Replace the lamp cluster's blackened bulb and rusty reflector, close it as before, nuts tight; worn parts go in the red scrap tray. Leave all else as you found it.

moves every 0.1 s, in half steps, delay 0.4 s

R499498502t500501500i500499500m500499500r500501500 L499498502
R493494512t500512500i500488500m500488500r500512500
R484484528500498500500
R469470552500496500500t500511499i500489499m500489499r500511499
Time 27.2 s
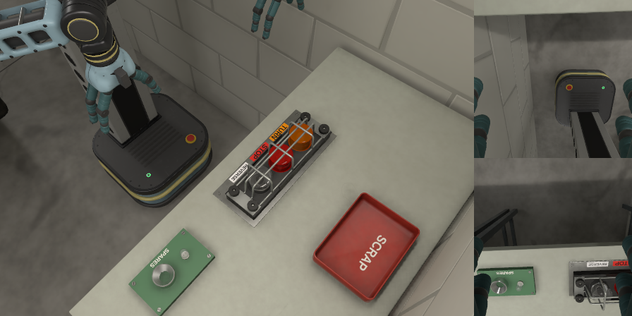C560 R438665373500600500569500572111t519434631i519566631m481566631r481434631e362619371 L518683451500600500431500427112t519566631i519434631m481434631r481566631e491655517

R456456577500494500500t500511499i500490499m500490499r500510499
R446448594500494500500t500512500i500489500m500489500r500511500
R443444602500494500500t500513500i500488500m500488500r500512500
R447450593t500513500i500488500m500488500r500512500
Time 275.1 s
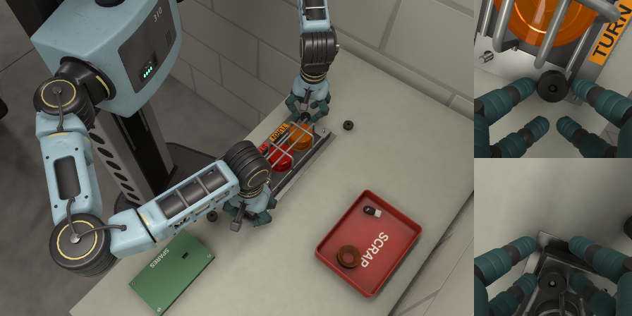C560 R499721337500600500402500521025t519479631i519520631m481522631r481478631e432665300 L536721406500600500402500521027t519522631i519478632m481489629r481512629e527659482

R484500498501588498500t500506497i500487495m500485495r500516495 L512498504500588500500t500491497i500516494m500512495r500488495
R477498498501632498500r500515495 L518498503500632500500t500490496i500516494m500509496r500491496
R474498501500648500500i500494498 L522498501500648500500m500506497r500494497e501498496
R475498507500650500500 L521498495500650500500e502494487
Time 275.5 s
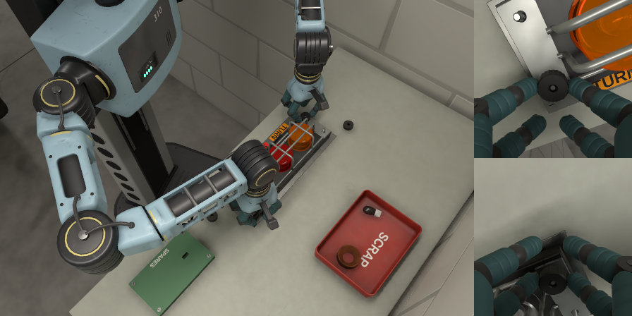C560 R502721337500600500409500458015t519484631i519516631m481520631r481480631e435664301 L533721406500600500409500458021t519519631i519481632m481487630r481513630e527658482

R477498511500642500500 L519498491500642500500e502494484
R483498510500602500500m500486495 L512498494500602500500
L505498496500556500500
hold
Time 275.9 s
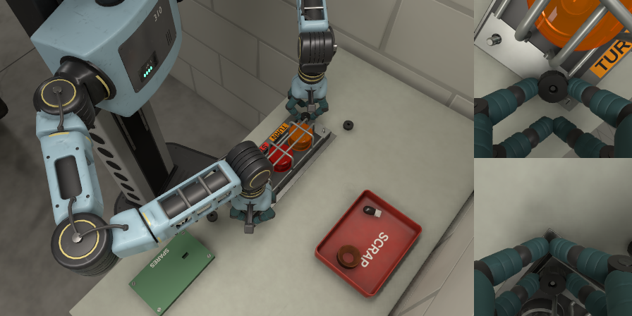C560 R500721336500600500401500515000t519489628i519504626m481518630r481481631e432665300 L536721406500600500401500516020t519518631i519482631m481494628r481506628e527659482

hold
L499498502
hold
R497498500500502500500t500499500i500501500m500488495r500513495 L499498502500502500500t500495499i500508498m500503499r500497499
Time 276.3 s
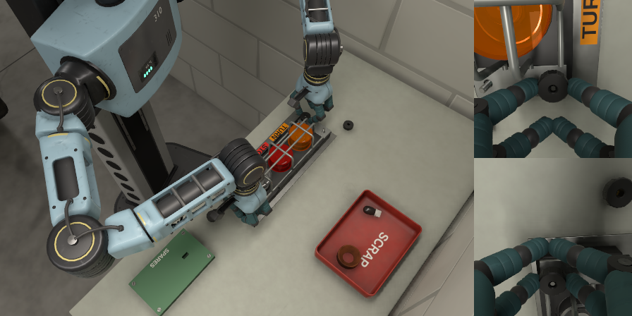C560 R497721338500600500430501571000t519489628i519504626m481518631r481481631e430666300 L538721405500600501430500572020t519518630i519482631m481494628r481506628e527658481

R497498500500504500500t500495502i500508503m500494498r500506498 L499498502500504500500t500499500i500499500m500501500r500501500
R501498498500480500500t500490503i500515504m500502500r500499500 L495498504500480500500t500502500i500498500m500498500r500502500
R508498493500430500500t500490502i500516504m500504500r500496500 L490498507498432499500t500504500i500496500m500496500r500504500
R514498491500384500500t500493501m500504500 L483498510498384499500t500504500m500496500
R520498493500356500500m500503500e516492505 L477498511500358500500m500495501r500504501e502500511
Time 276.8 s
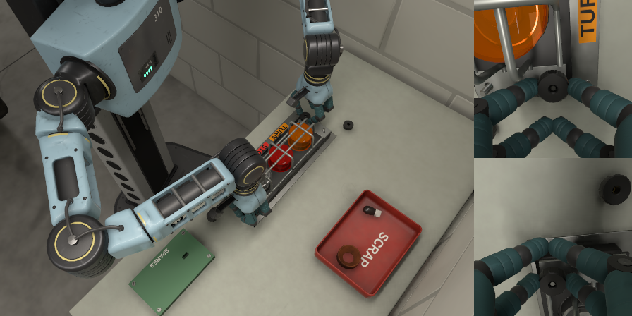C560 R497721338500600500432500573000t519489628i519504626m481518631r481481631e430666300 L538721405500600501432500573020t519518631i519482631m481494628r481506628e527658480

R522500497500350500500t500504500i500496500m500496500r500505500e521492505 L475498507500350500500t499495500i500506499m500494503r500505503e496498505
R523500502500350500500t500504500i500496500m500496500r500505500e522492507 L474500501500350500500t499495500e500496500
R518500503500376500500t500504500i500496500 L478500499500374500500t500495500r500503502
R511498505500418500500t500504501i500497501r500499500 L484500498500418500500t500498499i500504499m500501500r500499500
